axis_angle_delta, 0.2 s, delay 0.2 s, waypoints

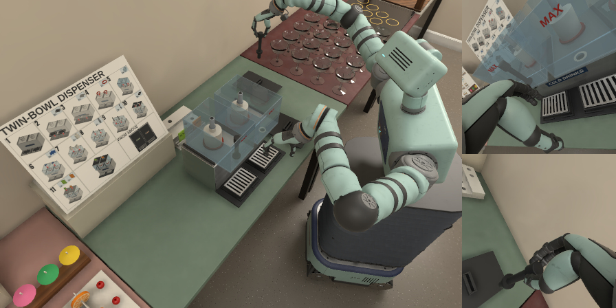R 602 -440 1044, 0 0 -100, 99 -13 0, 15, tips 14 24 104, 21 52 105, 6 52 106. L 481 139 984, 0 0 -100, -100 -3 0, 65, tips 13 0 105, 20 -78 106, 6 -78 105. Base. Camera 544 815 1807, 9 -62 -78, -99 -15 1

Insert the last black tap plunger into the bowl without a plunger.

right position: -0.4 1.8 2.1; rotation: -0.59 -0.53 0.61 0.5; gripper: 0.1; thumb: 0.1 0.9 -0.2; index: -0.1 -0.5 -0.1; middle: 0.0 -0.6 -0.2
left position: 0.0 0.0 -0.1; rotation: -0.31 -0.56 0.76 0.2; thumb: 0.0 0.0 0.0; index: 0.0 0.0 0.0; middle: 0.0 0.0 0.0
base: 0.0 0.0 0.0
